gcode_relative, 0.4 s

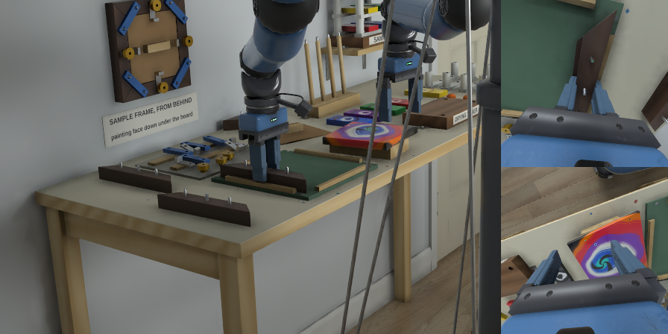R 444 -427 86, 0 0 -100, 0 100 0, 94. L 482 -55 31, 0 0 -100, -14 99 0, 31. Base. Camera -670 1001 500, 72 -63 -28, -67 -74 -6

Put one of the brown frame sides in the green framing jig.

T2 G91 G1 X0.0 Y0.0 Z0.0 A0.0 B0.0 C0.0 S45.6
